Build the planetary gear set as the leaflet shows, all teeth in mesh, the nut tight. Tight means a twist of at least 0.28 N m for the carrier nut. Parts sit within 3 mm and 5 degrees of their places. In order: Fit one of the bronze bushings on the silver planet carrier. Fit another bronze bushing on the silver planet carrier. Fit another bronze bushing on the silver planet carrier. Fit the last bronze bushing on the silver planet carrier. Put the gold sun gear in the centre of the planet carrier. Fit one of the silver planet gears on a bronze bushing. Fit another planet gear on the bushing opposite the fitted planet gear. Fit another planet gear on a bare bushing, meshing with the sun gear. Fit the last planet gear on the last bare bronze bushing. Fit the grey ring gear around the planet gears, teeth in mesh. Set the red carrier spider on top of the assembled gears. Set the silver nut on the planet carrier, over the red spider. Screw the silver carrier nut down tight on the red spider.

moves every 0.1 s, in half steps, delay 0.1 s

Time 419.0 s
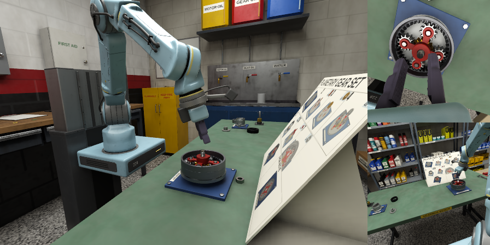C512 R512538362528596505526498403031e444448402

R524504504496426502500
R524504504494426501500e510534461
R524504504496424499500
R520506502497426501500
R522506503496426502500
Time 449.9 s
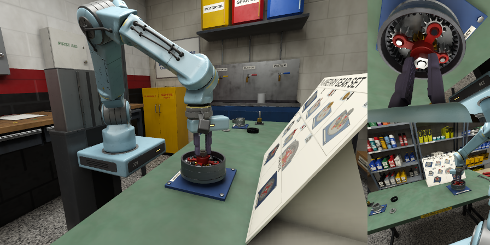C512 R507547365500600500403500475019e441456391

hold
hold
R499500502500528500500
R499500504500570500500
R503500507500596500500
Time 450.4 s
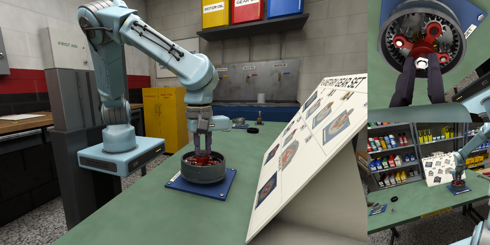C512 R507547365500600500400500491018e443454393

R503500507500604500500
R505500506500606500500
R507500505500608500500
R509502504500610500500
R511502502500608500500e525494520
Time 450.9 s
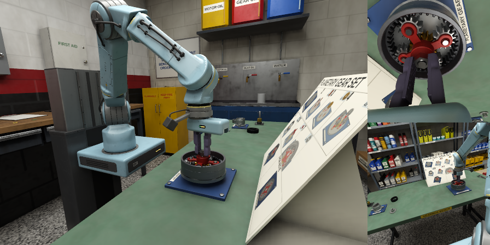C512 R507547367500600500439500580018e449450401

R512502501502608501500e525496517
R511502498502608501500e528496519
R512502496500606500500e528498519
R512502494500610500500
R510502492500612500500
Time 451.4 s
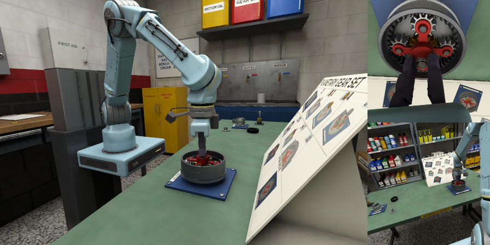C512 R509547368500600500538500592018e456449407

R508502491500608500500
R507502490502608501500
R505502489502610501500
R503502488500610500500
R502502487499608502500
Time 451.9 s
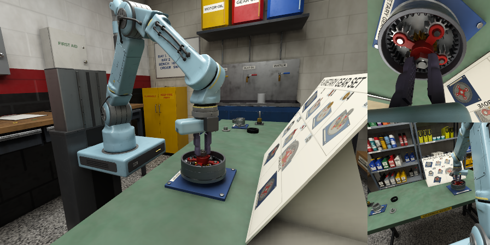C512 R511547366501600500599499513018e464449413

R499502487499610502500
R498502489499610502500e523504513
R495502489500610500500e523504513
R494502491500610500500e526506518
R493502493502610501500e527506521
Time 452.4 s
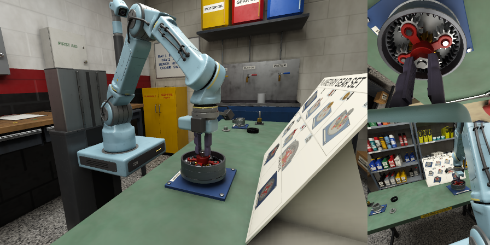C512 R510547364500600500561500421018e470450418

R492502494502608501500e527506521
R492502497501612503500e526506523
R491502499501612503500e527508524
R492502502500610500500
R493502503500608500500
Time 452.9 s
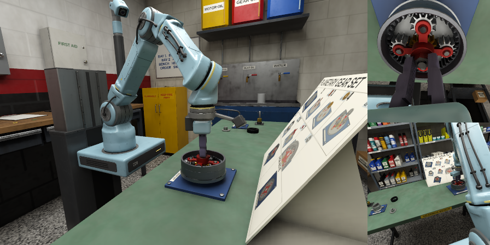C512 R508547363500600500462500407018e477451424

R495502504499610502500
R497502505499608502500
R498502506500586500500
R501502503500544500500
R502502501500512500500
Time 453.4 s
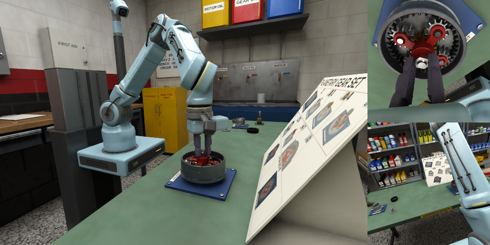C512 R507547365500600500404500474018e484454431

hold
hold
R503502499500498500511
hold
hold
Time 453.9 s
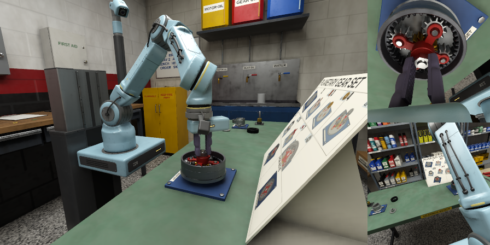C512 R506547365500600500403500476027e484454431

hold
R500502500
R496500499
R495500497500484500500e502502501
R497500493500450500500
R503500492500424500500
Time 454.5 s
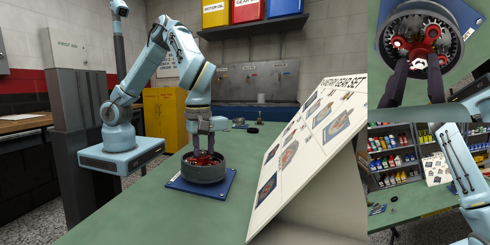C512 R506547364500600500406500466029e484454430

R504498491500408500500
R510500492500398500500
R512500494500394500500
R511500495500394500500
R512500496500394500500
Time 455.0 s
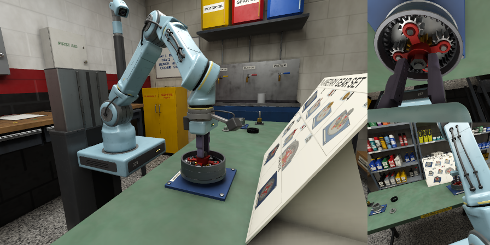C512 R508547362500600500470500405029e477452423

R513500499501396498500
R512500503501396498500
R511500505500396500500
R512500508500396500500
R509500508500396500500
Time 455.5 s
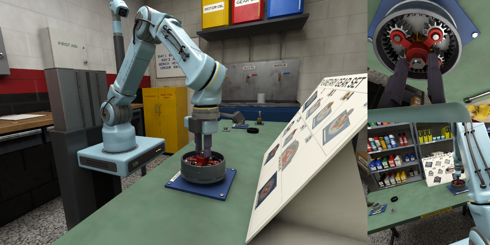C512 R511547363500600500565500424029e471451417

R505500511500396500500
R504500512500396500500
R501500513500396500500e470494480
R498500513500394500500
R497500512500394500500
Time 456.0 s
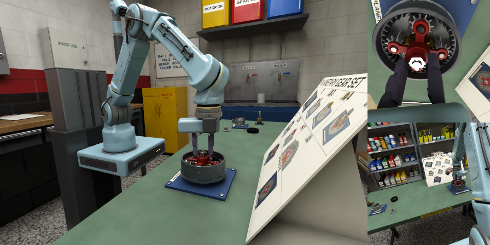C512 R512547366500600500599500514029e464449412

R497500512500394500500
R493500510501394498500
R490500508501396498500
R488500506500394500500
R488500504500394500500
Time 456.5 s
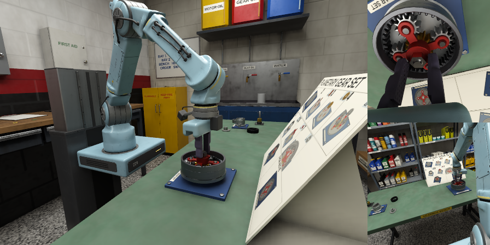C512 R511547369500600500541500591029e457449407

R487500501500396500500
R487502498498398499500
R488502497501396498500
R487500494500398500500e467510470
R495500494500436500500e479506481
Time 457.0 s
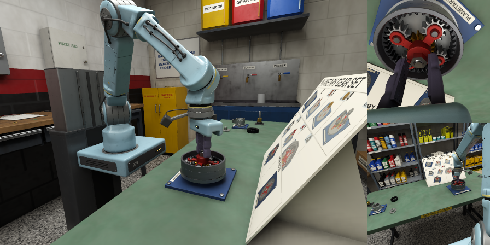C512 R507548369500600500445500584029e449450401

Re493502493
R500500500
hold
hold
hold
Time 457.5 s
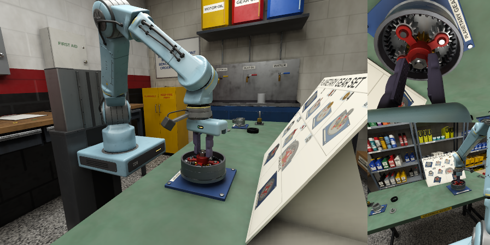C512 R507548368500600500430500572029e448450400

R501500498
R503500495500500500471
hold
hold
hold
hold
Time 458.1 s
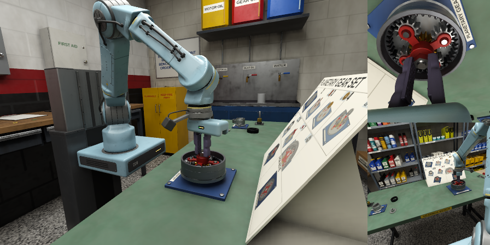C512 R507548367500600500430500572019e448451400

hold
R499500502500508500500
R503500502500546500500
R505500503500586500500
R508500503500602500500
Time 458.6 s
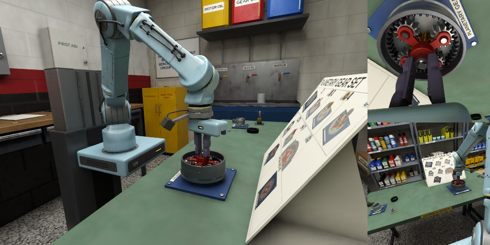C512 R507548368500600500449500586018e451450402

R509500501500606500500
R508500498500606500500
R508500496500604500500
R509500494499606502500
R507500493499606502500
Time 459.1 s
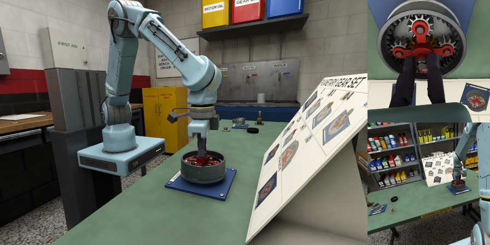C512 R510548368500600500546500589018e458449409

R506500492500606500500
R504500491500608500500
R501500488500606500500e521504512
R501500488502606501500
R498500489502606501500
